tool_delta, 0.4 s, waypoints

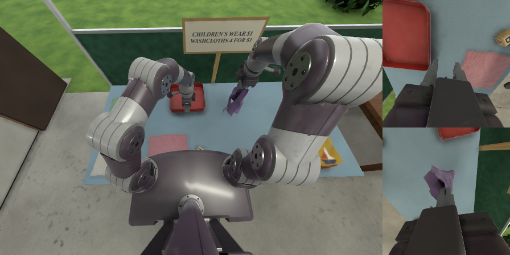R 235 485 444, 3 97 25, -3 -25 97, 2. L -24 664 444, 0 100 0, -1 0 -100, 40. Base. Camera 847, 0 91 42, 100 0 0

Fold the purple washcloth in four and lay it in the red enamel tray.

R500500498500500500498 L500500500 B500500500
